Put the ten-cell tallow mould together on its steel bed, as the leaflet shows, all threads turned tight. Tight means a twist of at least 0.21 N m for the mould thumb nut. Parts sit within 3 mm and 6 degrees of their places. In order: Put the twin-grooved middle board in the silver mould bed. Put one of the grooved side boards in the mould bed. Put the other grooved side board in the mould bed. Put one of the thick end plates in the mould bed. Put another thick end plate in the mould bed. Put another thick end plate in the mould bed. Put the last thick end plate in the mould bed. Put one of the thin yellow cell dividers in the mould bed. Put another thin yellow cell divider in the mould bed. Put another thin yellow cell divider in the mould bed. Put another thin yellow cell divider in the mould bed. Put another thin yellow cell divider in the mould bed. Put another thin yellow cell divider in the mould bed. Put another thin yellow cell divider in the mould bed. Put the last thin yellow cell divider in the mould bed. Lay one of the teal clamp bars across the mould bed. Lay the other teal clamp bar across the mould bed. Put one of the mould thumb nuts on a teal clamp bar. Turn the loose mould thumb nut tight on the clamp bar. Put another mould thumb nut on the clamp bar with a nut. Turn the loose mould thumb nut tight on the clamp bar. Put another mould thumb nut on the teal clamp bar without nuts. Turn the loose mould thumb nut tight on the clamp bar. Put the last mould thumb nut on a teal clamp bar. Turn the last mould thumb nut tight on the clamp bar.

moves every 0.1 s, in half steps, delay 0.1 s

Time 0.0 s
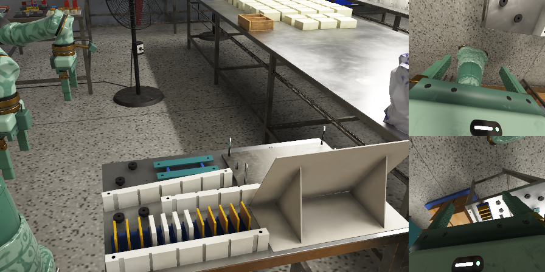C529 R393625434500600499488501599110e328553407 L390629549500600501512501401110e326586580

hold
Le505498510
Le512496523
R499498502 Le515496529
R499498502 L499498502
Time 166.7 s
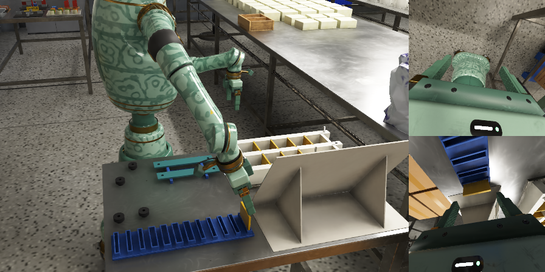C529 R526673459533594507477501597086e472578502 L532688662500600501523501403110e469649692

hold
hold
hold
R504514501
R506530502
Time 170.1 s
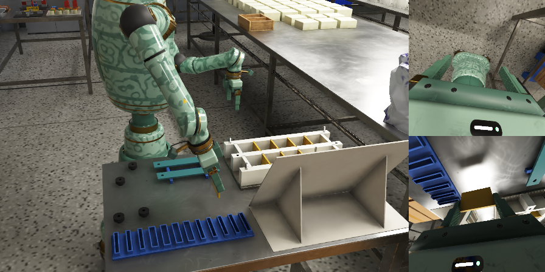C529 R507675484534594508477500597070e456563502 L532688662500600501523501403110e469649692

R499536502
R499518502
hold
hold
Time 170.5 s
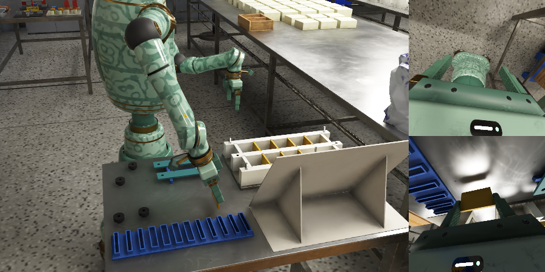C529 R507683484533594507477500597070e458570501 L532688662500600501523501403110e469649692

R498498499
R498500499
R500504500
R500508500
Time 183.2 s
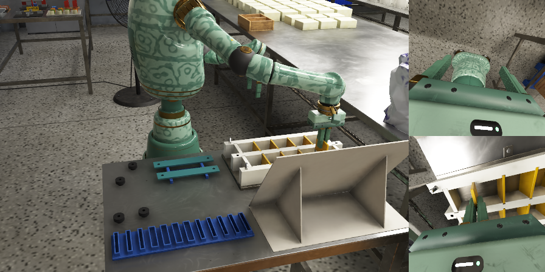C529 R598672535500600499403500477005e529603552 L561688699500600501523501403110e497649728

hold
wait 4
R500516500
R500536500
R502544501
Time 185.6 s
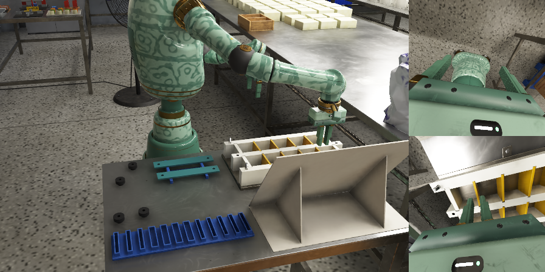C529 R599669535500600499403500477015e529602552 L561688699500600501523501403110e497649728

hold
R499498502
hold
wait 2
Re497512503
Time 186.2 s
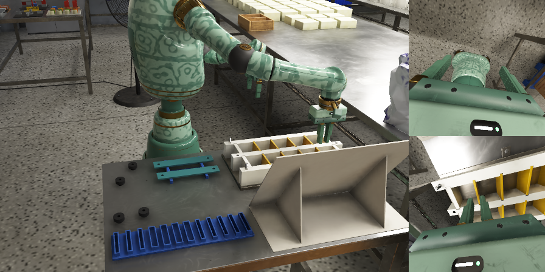C529 R598668535500600499403500478015e529601551 L561689699500600501523501403110e497649728

Re498522506
Re499522507
Re498524509
Re499524510
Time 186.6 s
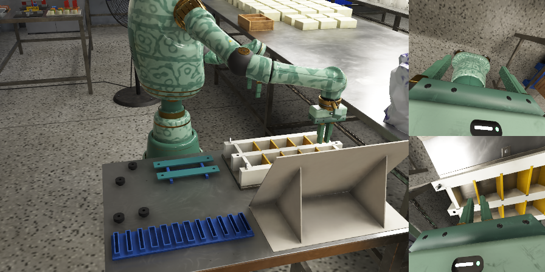C529 R598668535500600499403500478015e528604552 L561688699500600501523501403110e497649728

Re501524511
hold
hold
hold
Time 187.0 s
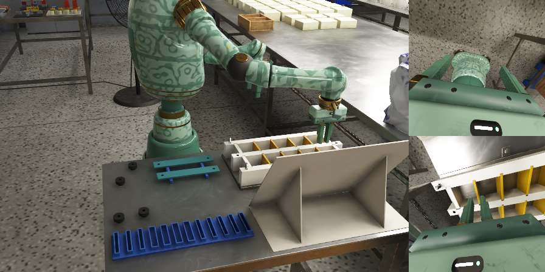C529 R598668535500600499403500478015e528609554 L561689699500600501523501403110e497649728

R473500501500494500532
R448500500500488500500e441480458
R443498499500484500500e440466457
R449498501501484498500e449456462
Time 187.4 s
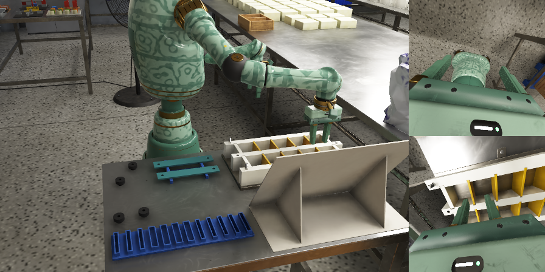C529 R593668535500600499404500473047e522607550 L561689699499600501523501403110e497649728

R453500502502486501500e456448468
R452498501502486501500e466434472
R452496501500484500500e484390473
R449498507502480501500e518342497
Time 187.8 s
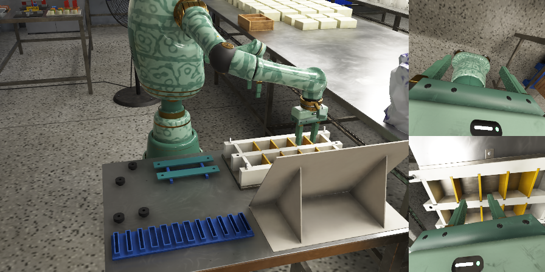C529 R583668535501600499407500462047e512595542 L561689699499600501523501403110e497649728

R444500510503478500500e531352513
R439496501501478498500e513394516
R433496498502478501500
R416496500502468501500
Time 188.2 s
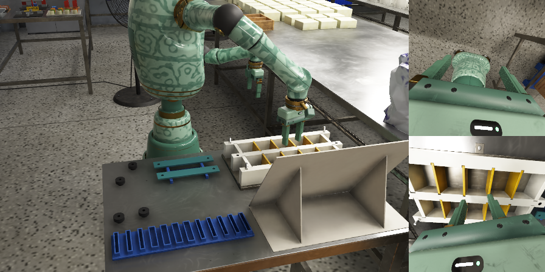C529 R571669537501600499415500447047e516566543 L561689699499600501523501403110e497649729

R392498503502454501500
R375498504500446500500
R371500506500442500500
R371500506500442503500
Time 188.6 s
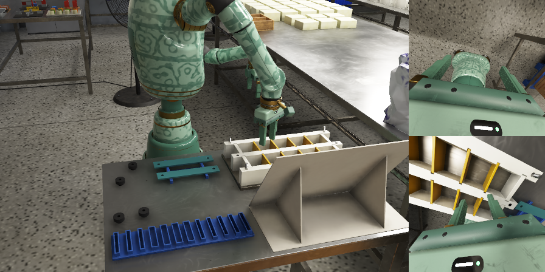C529 R548668537501600499437500423047e509552545 L561689699499600501523501403110e497649729

R373500505500442503500
R373500505502444501500
R373500507502446501500
R376500507499448502500
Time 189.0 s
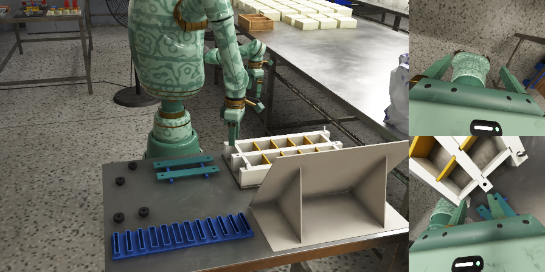C529 R520668538501600499476500403047e500544546 L561689699499600501523501403110e497649729

R383500505499452502500
R401502505500458503500
R424508503502464501500
R439520504502478501500e528526489
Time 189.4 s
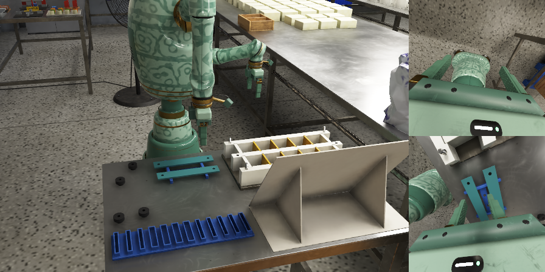C529 R495668539501600499513499401047e496542547 L561688699500600501523501403110e497649729

R448532503499492502500e533542483
R457544501499498502500e519556477
R472556499
R482554500
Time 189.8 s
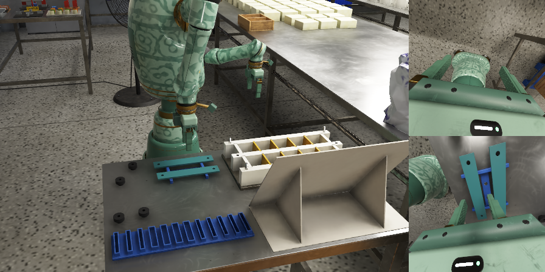C529 R483675540501600499524499403047e500551543 L561689699500600501523501403110e497649729

R493542499
R499524502
hold
R500500500
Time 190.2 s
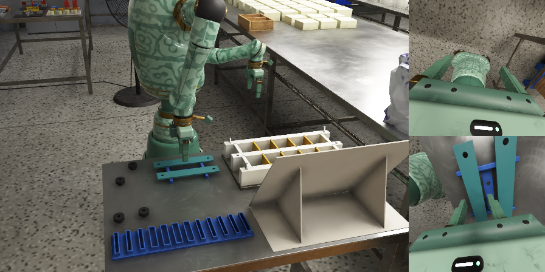C529 R481685540500600500524500403047e502561540 L561689699500600501523501403110e497649729

hold
hold
R500500500
R497510500
R496522502
